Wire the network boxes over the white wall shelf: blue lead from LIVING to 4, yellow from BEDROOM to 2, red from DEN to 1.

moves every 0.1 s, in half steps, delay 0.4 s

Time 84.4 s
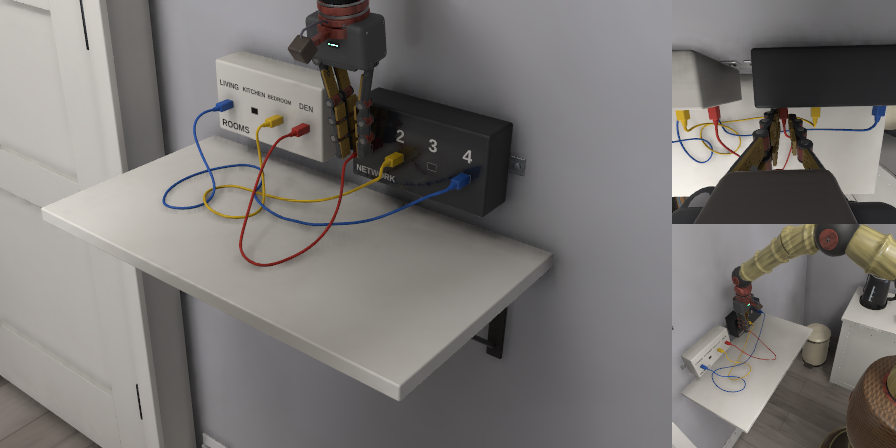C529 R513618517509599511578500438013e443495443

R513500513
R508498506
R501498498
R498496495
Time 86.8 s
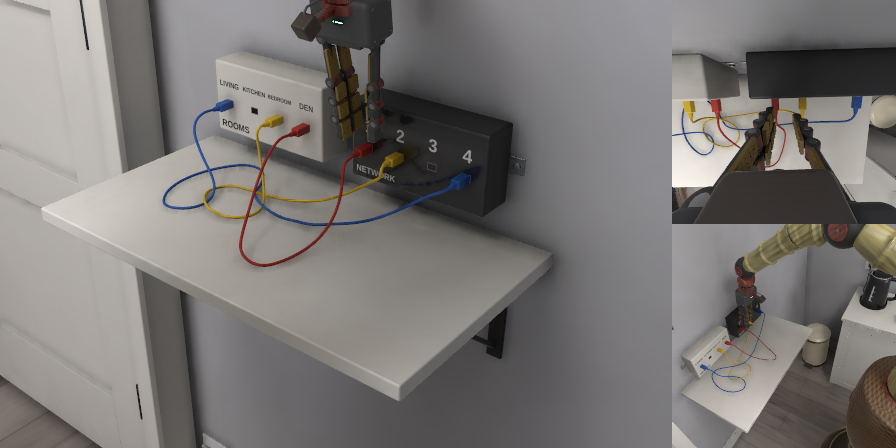C529 R516609511510599512578500437028e441490439

R571506439
R552520459
R529534483498502499500
R510538503
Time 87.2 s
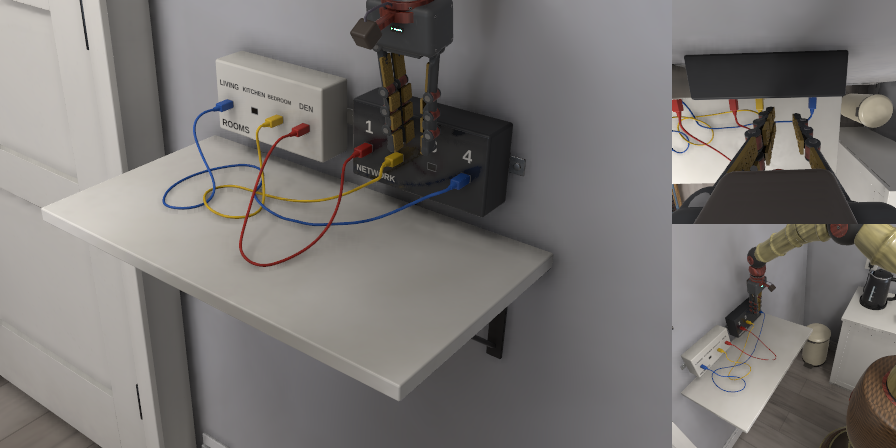C529 R533608497509599512578501437028e449492433

R501532507
R498518504
R498506499
hold
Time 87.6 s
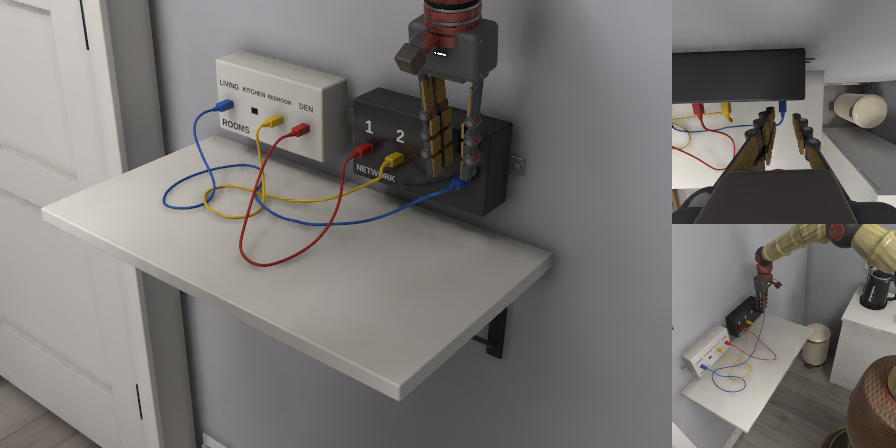C529 R542614490508599511578501437028e457497430

hold
hold
hold
hold
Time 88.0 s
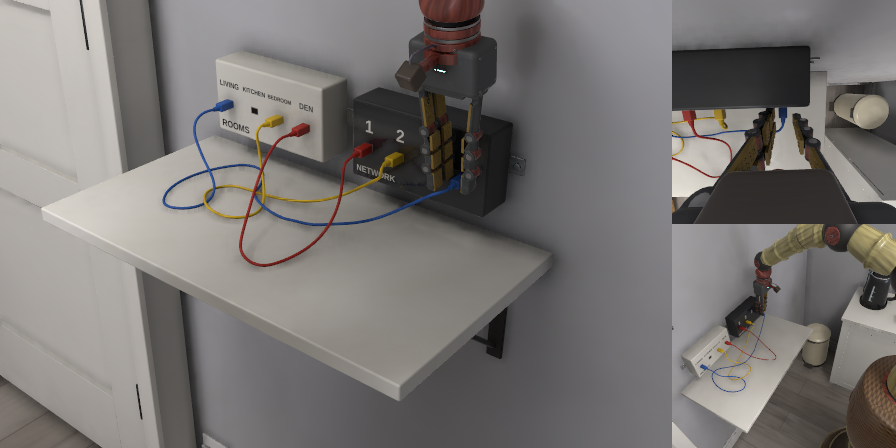C529 R543618491509599511577500437028e458500432

R497496501
hold
R496496500
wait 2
R499496497500498500472
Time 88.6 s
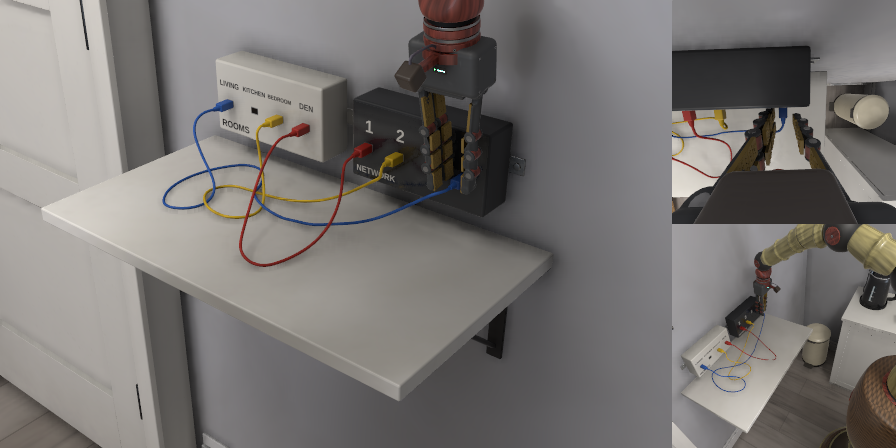C529 R543618491509599511577500437028e458500432

R501496498
hold
hold
hold
hold
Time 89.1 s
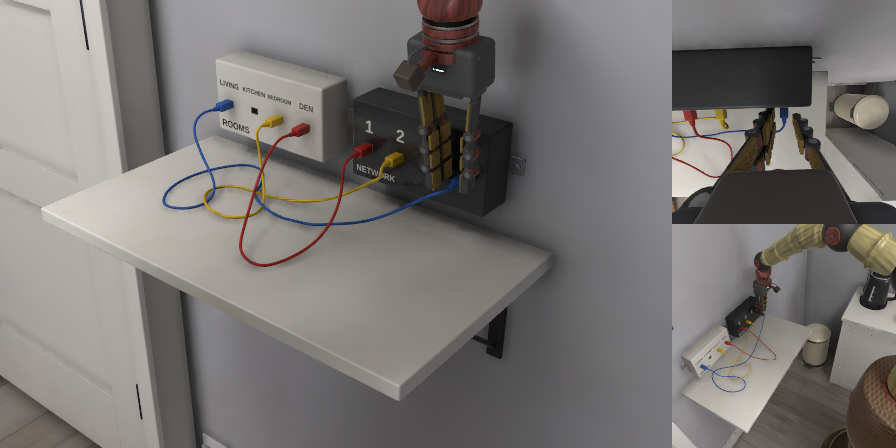C529 R542618492509599511578500437028e458500432

hold
hold
hold
R500496500
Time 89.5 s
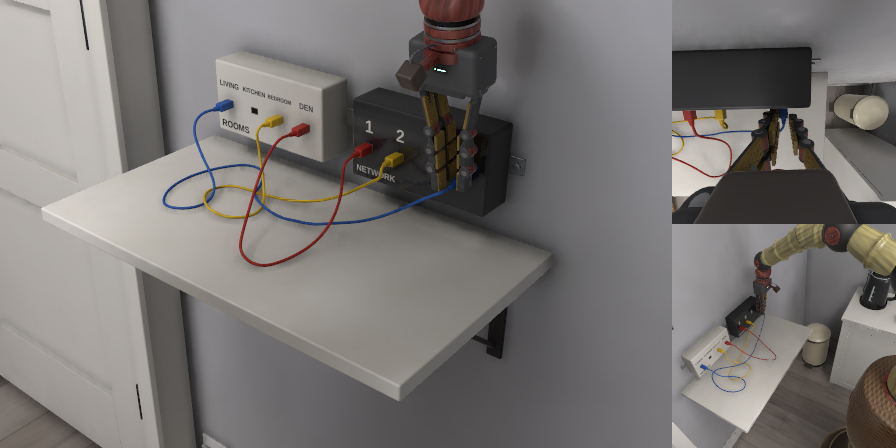C529 R543618492509599511578500437014e458500432

R503498504
R508498511503500499500
R512500517
R513500518
